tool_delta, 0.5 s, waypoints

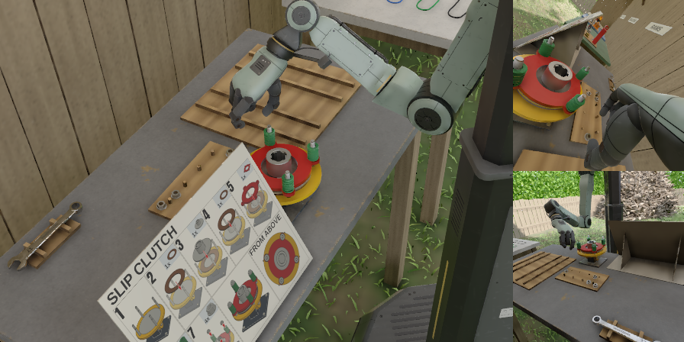R -73 1022 1244, -17 98 7, -76 -9 -64, 34, tips 21 19 136, 21 93 138, 8 52 90, -13 48 79. Base. Camera 1149, -4 69 72, 100 6 0

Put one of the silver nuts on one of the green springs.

R461529589510516530484t502510493i502490493m500500500r500500500 B500500500
